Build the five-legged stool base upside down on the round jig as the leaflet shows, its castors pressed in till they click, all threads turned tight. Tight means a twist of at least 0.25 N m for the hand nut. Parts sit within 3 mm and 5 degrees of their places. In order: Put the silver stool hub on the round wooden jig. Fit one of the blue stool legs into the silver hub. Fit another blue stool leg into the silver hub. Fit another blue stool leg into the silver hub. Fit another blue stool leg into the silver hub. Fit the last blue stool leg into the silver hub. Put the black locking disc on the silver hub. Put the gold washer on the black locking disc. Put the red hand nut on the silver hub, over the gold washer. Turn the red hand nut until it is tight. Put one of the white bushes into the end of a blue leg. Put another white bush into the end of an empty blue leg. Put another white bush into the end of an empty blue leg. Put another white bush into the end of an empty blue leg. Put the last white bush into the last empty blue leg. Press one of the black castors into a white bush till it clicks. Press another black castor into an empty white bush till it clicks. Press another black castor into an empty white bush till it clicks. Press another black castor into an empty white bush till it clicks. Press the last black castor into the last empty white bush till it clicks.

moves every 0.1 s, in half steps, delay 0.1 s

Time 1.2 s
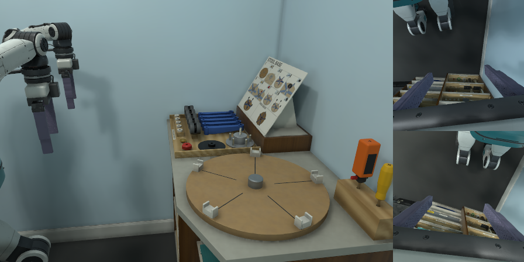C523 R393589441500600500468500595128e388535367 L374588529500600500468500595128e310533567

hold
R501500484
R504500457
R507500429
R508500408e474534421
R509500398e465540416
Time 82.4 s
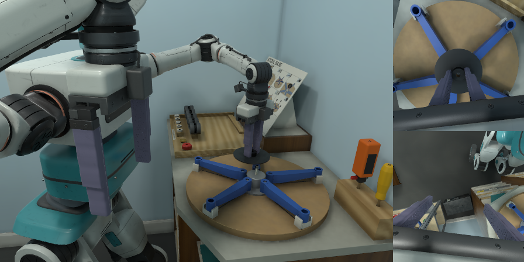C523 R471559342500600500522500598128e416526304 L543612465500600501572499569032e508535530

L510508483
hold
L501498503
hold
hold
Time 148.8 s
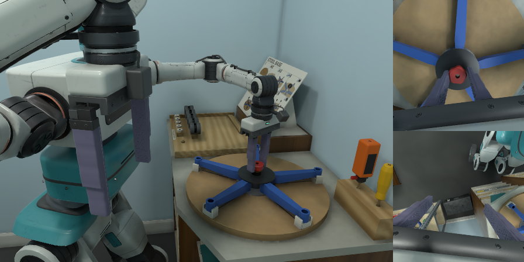C523 R471559342500600500522500598128e416526304 L545619458500600500421500438056e512553525

hold
L500500500500482500500e501492503
L500500500500436500500
L502500501500400500500
L500500500500388500500
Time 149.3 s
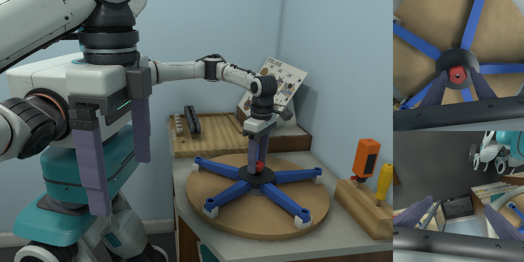C523 R471559342500600500522500598128e416527304 L545619458500600500445500416056e512552525

L500500500500386500500e502494501
L500500500500386500500
L503498499500386500500
L502500501500386500500
L500500500500386500500
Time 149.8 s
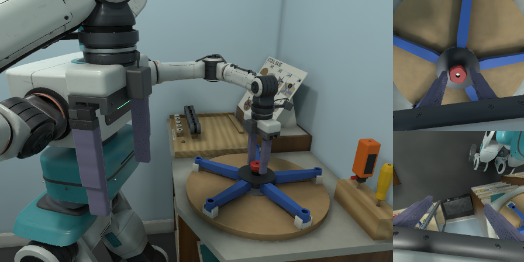C523 R471559342500600500521500598128e416526304 L545619458500600500549500413056e512552525

L500500500500386500500e502498497
L500500500500386500500
L500500500500386500500
L500500500500386500500e502498497
L500500500502386501500
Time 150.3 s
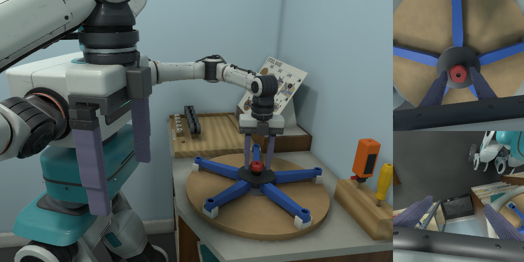C523 R471559342500600500521500598128e416526304 L545619458500600500600500505056e512553525

L500500500500386500500
L501500498500386500500e501500498
L500500500500386500500
L500498500500386500500e501498498
L502500501500386500500
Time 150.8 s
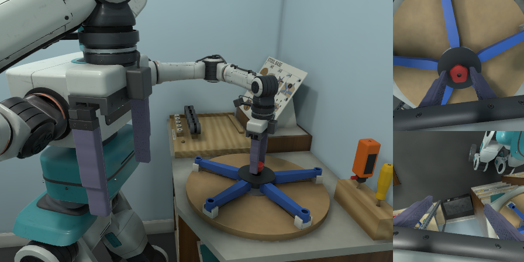C523 R471559342500600500522500598128e416526304 L546619457500600500541500591056e512553525

L503500499500386500500e501498498
L500500500499404502500
L500500500498448499500
L500500500
L500500500500500500500
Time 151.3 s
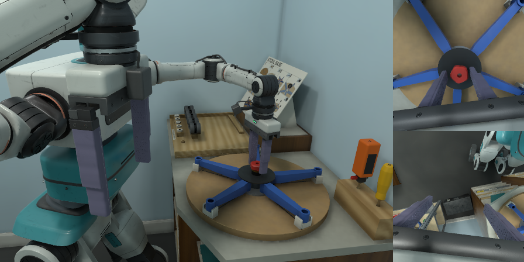C523 R471559342500600500521500598128e416526304 L546619457500600500465500594056e512553525

hold
L500500500500500500460
L500500500500500500460
L500500500500500500460
L500500500500500500460
